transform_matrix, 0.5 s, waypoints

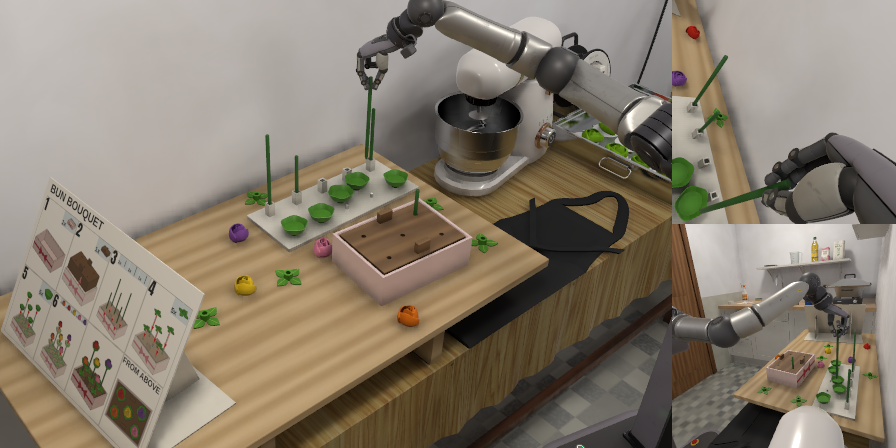R 404 -642 390, -1 -1 -100, 67 -74 0, 0, tips 12 33 104, 20 46 105, 5 44 105, -8 35 51. Base. Camera 1140 714 1167, -35 -72 -59, -91 42 2
matrix: 0.739 0.674 -0.008 0.404 0.674 -0.739 -0.014 -0.642 -0.016 0.005 -1.000 0.390; gripper: 0.000; thumb: 0.012 0.033 0.104; index: 0.020 0.046 0.105; middle: 0.005 0.044 0.105; ring: -0.008 0.035 0.051
base: 0.000 0.000 0.000

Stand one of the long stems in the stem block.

matrix: 0.577 0.817 -0.003 0.356 0.817 -0.577 -0.002 -0.470 -0.003 -0.001 -1.000 0.401; thumb: 0.013 0.036 0.103; index: 0.020 0.044 0.105; middle: 0.005 0.043 0.104
